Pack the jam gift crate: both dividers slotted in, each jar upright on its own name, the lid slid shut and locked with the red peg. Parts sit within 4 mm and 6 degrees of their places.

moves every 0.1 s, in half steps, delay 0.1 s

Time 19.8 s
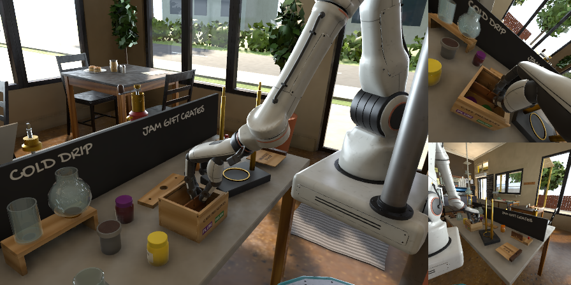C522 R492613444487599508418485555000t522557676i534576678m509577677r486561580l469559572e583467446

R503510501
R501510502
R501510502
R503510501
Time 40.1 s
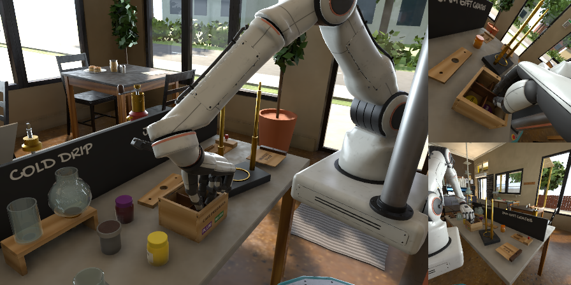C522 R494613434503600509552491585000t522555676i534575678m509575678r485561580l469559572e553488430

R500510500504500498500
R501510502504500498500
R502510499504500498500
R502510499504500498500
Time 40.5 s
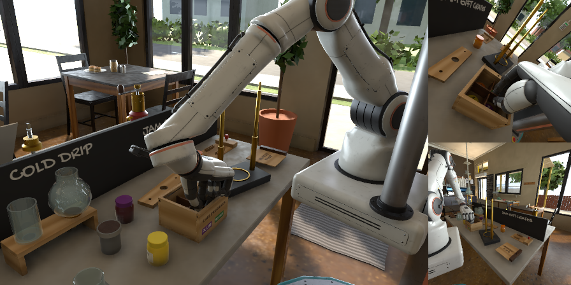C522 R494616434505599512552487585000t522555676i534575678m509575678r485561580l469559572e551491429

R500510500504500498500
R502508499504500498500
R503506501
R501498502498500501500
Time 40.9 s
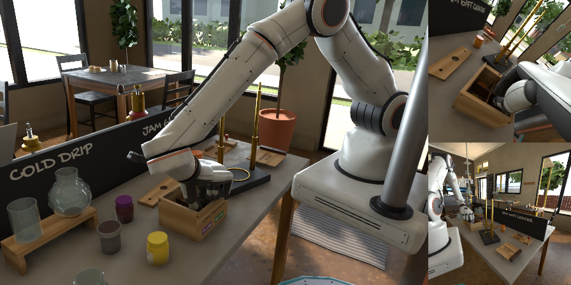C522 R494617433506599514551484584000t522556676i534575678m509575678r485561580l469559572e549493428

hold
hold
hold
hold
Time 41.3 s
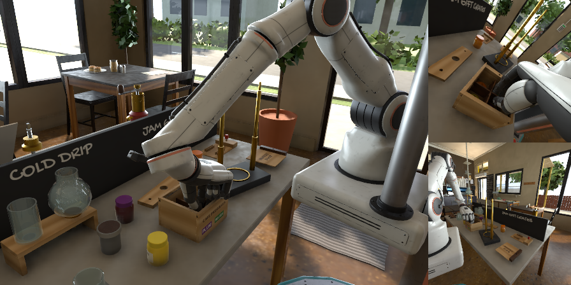C522 R494617434506599513551485585000t522556676i534575678m509575678r485561580l469559572e550492428

hold
Rt501512496i499495498m499493497
R503498501t500501500i500499500m500499500
Rt500499500i500501500m500501500
R503500501t500499500i500502500m500502500
Rt500499499m500502499
Rt500498500i500503500m500503500
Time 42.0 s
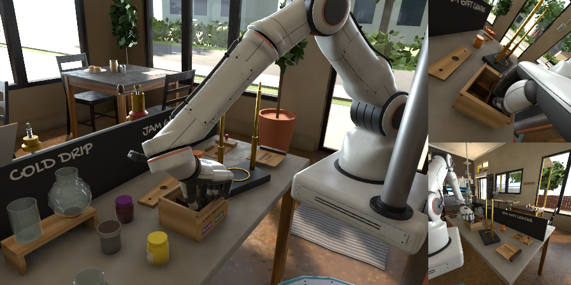C522 R494617434506599513551485585002t522553676i534577678m509577678r485561580l469559572e550492428

Rt500495500i500506500m500507500r500498503l500499502
Rr500499505l501497508
Rt500498500r501496507l500499506
Rr500498508l501499503
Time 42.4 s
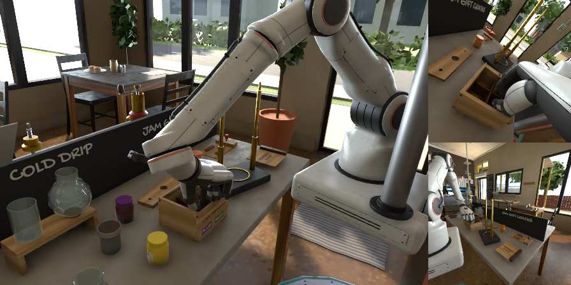C522 R494617434506599513551485584013t522549676i534583678m509583678r486559584l469557577e550492428

Rr500500505l501500502
Rr500501505l501500502
Rr500500503l500500502
Rt500500501r500500503l500500502
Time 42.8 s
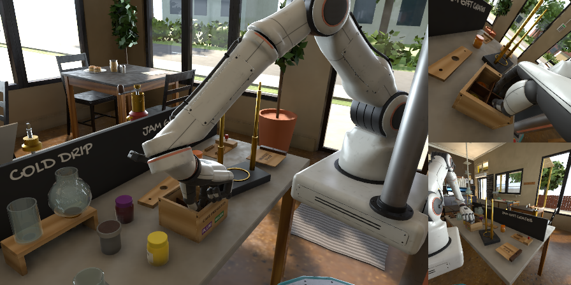C522 R494617434506599513551485585013t522549676i534584678m509584678r486557592l469557581e550492428

Rr500499502l500500502
R501490502l501500502
R501474502
R503456501l501499501
R503442501l500499501
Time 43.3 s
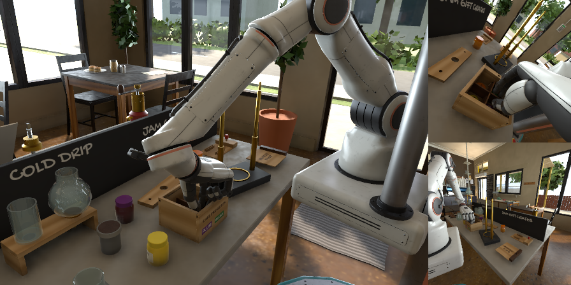C522 R494613434506599513551486585013t522549677i534584678m509584678r486557594l470557583e552490429

R501438502l500499501
R500436500
R500442500
R500454500
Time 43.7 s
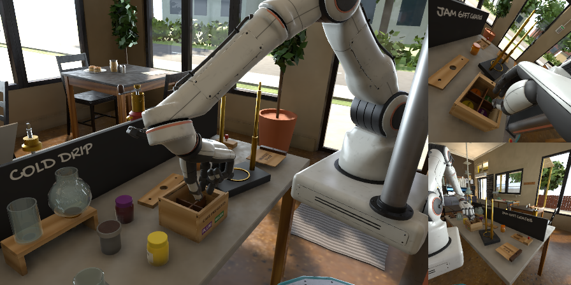C522 R494601434506599513551486585013t522549677i534584678m509584678r486557594l469555584e556485431

R501470502
hold
hold
hold
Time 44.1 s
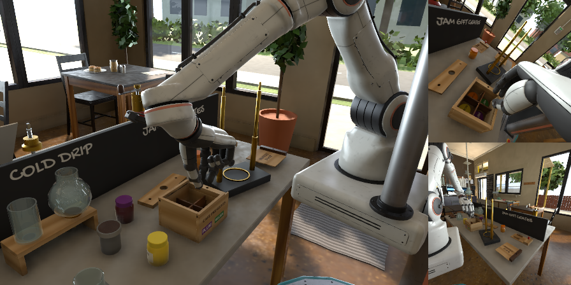C522 R494594434506599513551486585013t522549677i534584678m509584678r486557594l470555584e558483432

hold
Rt500499500i500502501m499499500
Rt499487503i499517504m499493495
Rt499465503i499539504m498476468
Rt500452501i491552499m499478444
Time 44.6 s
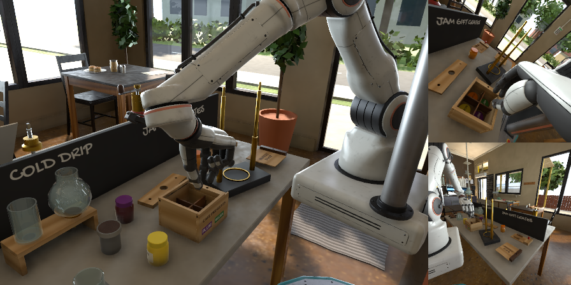C522 R494595434506599513551486585024t521541679i534595681m508578674r486557594l470555584e558483432

Rt501452496i492544495m501489445
Rt501468495i492525494m502502463
Ri495510497
hold
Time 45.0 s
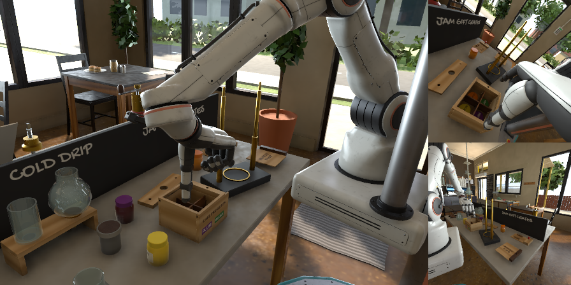C522 R494595434506599513551486585095t522487676i524646677m509562609r486557594l470555584e558483432

Rm500500498
R499490507498496496500t500506501i499495501
R490472519493488492500t499512501i499489501
R482462539490482490500t499515501i499488501
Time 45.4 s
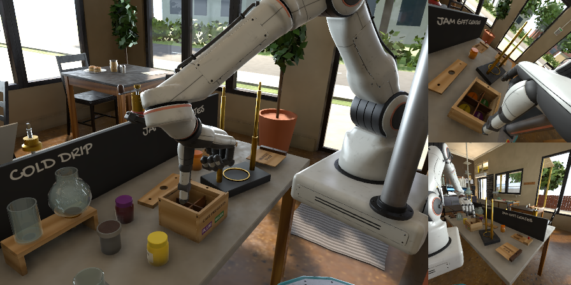C522 R494593434508599512549485586092t522488676i522642678m509562605r486557594l470555584e559482433

R477468567490478485500t500513500i500491499
R477480588491478484500t500512500i500491499
R477490596492480486500t500512500i500490500
R482498596494482489500t500513500i500488500
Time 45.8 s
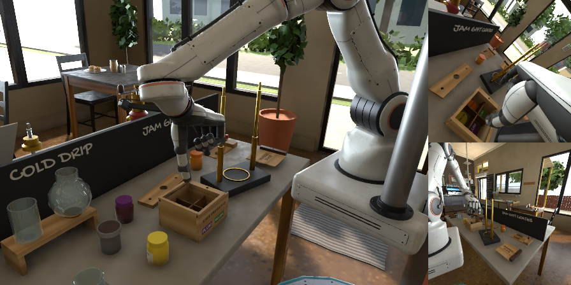C522 R489588447516598507535488593070t521504677i521630678m509562605r486557594l470555584e560480439

R483502598495484491500t500511500i500488500
R483506598497486490500t500510500i500489500
R483508598497486490500t500510500i500489500
R483508598497486490500t500503500i500495500m500500499r500500499
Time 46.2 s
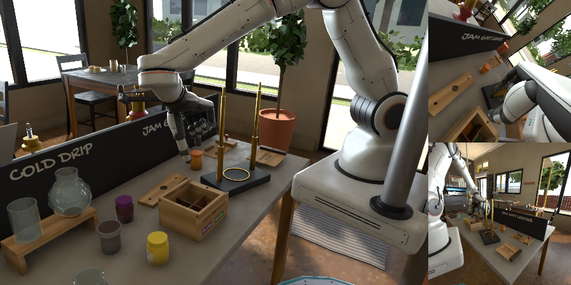C522 R485588471525597504520491597046t521520677i521613678m509562605r486557594l470555584e557480450

R485506599498486492500t500498500i500499500m499500500r500501500
R486508596498486492500t500502500i500498500
R488510595497484490500t501507499i501492499m500500499r500500499
R489510597497484490500t500502500i500498500m501500500r499500500
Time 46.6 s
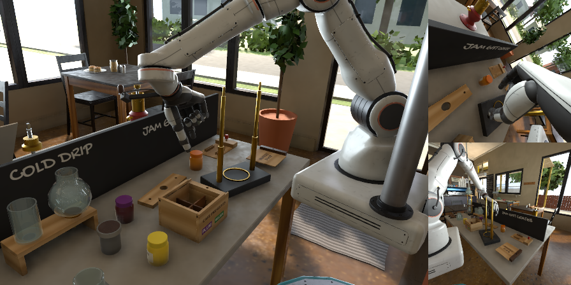C522 R481590492533594503509493599041t521523677i521608678m508562605r486557594l470555584e554482458

R494510599498484492500t500501500
R503516594498486492500m500500501r500500501
R513528579498486492500
R516540559499490494500
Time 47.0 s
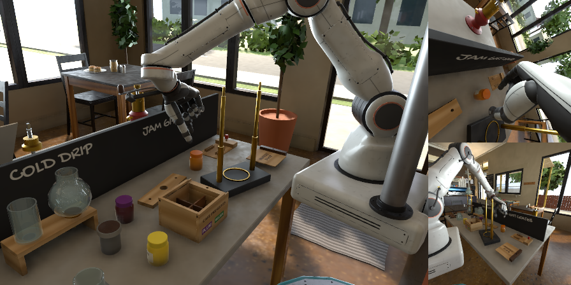C522 R480592511539592504498496600038t521525676i521607678m509562605r486557594l469555584e552484464

R511546528501494497500
R503538505503498501500
R503520496
hold
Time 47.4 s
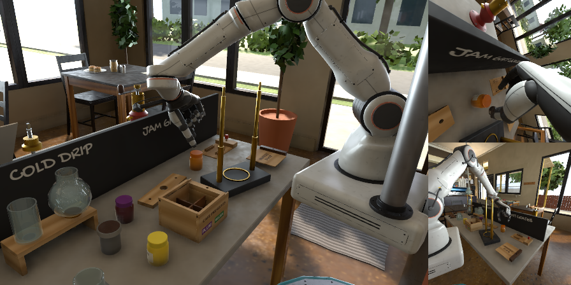C522 R482601519542590505493498600037t521526676i521607678m509562605r486557594l469555584e549487467

hold
hold
hold
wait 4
R505514497
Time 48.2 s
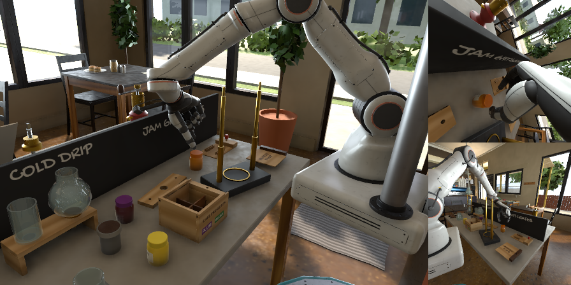C522 R482602519542591506493497600037t521526676i521607678m509562605r486557594l469555584e549487467

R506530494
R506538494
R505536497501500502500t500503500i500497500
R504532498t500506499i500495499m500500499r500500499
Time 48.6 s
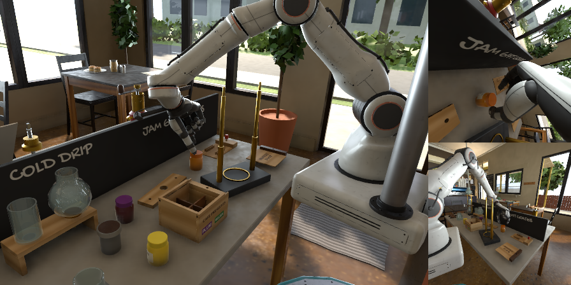C522 R483609518542591506493497600037t521526676i521607678m509562605r486557594l469555584e546490467

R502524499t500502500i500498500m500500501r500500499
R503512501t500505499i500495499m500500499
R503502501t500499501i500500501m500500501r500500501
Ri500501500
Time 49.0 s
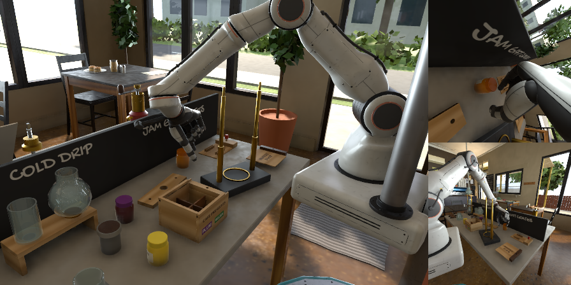C522 R483613518541591506493496600031t521530676i522604678m509562605r486557593l469555584e545492467

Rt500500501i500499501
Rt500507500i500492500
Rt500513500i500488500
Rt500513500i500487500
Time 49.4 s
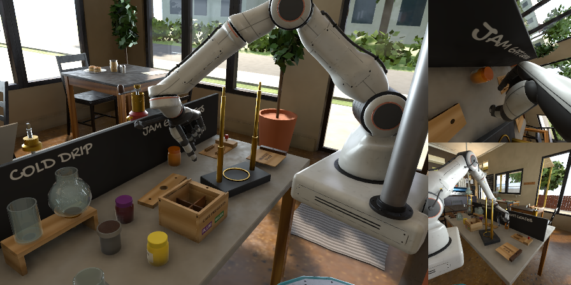C522 R483613518541591506493496600025t521534677i522599678m509562606r486557594l469555584e545492468

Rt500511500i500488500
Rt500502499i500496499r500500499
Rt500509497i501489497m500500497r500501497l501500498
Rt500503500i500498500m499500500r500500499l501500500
